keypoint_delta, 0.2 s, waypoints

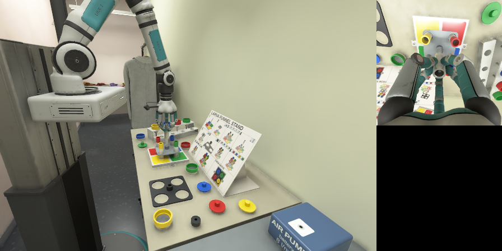R -107 307 857, 0 100 0, 51 0 86, 21, tips 0 -18 146, 18 -6 146, 11 15 146, -11 14 146, -17 -6 146. Base. Camera 473, 1 32 95, 100 -2 0

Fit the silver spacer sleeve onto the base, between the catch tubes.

R500527500507501514492501488t500511494i484506490m493486492r508488492l515504492 B500500500
